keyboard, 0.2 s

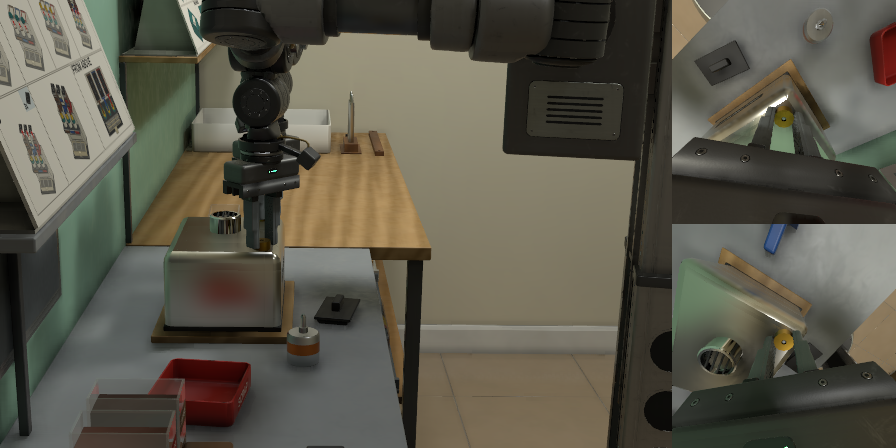R -108 422 1651, 0 100 0, 71 0 71, 25. L -104 422 1481, 0 100 0, -71 0 -70, 25. Base. Camera 1333, 0 26 97, 100 -2 0

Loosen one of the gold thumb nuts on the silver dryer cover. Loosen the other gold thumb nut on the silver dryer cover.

R> x10 L> x9
